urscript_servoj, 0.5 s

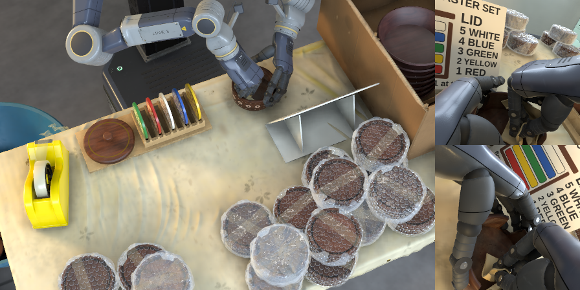R joints 23 59 -71 91 41 -79 24, 527 -23 26, -3 -10 -99, 85 53 -8, 0, tips 19 43 122, 26 51 126, 5 36 119, -10 44 55, -22 42 51. L joints -1 16 -3 97 45 -65 20, 520 5 40, -3 -82 -57, -100 5 -3, 96, tips 18 4 125, 31 -125 114, 4 -117 122, -12 -114 118, -28 -99 105. Torso joints 424. Camera 1364 -508 1408, -46 22 -86, 46 89 -2
servoj([0.3945, 1.0372, -1.2408, 1.5880, 0.7141, -1.3746, 0.4173]) # right
rq_move(255) # right
set_thumb([0.019, 0.043, 0.122]) # right
set_index([0.026, 0.051, 0.126]) # right
set_middle([0.005, 0.036, 0.119]) # right
set_ring([-0.010, 0.044, 0.055]) # right
set_little([-0.022, 0.042, 0.051]) # right
servoj([-0.0155, 0.2752, -0.0587, 1.6903, 0.7918, -1.1429, 0.3446]) # left
rq_move(0) # left
set_thumb([0.018, 0.004, 0.125]) # left
set_index([0.031, -0.125, 0.114]) # left
set_middle([0.004, -0.117, 0.122]) # left
set_ring([-0.012, -0.114, 0.118]) # left
set_little([-0.028, -0.099, 0.105]) # left
set_torso([0.424])

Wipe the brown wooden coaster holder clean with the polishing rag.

servoj([0.6376, 0.9107, -1.4419, 1.6876, 0.5803, -0.7756, -0.0651]) # right
set_thumb([0.019, 0.068, 0.108]) # right
set_index([0.017, 0.031, 0.117]) # right
set_middle([0.004, 0.032, 0.117]) # right
set_little([-0.022, 0.042, 0.050]) # right
servoj([-0.0158, 0.2815, -0.0595, 1.6764, 0.7922, -1.1596, 0.3554]) # left
rq_move(3) # left
set_thumb([0.014, -0.029, 0.126]) # left
set_index([0.031, -0.128, 0.112]) # left
set_middle([0.004, -0.091, 0.126]) # left
set_ring([-0.012, -0.104, 0.122]) # left
set_little([-0.027, -0.097, 0.106]) # left
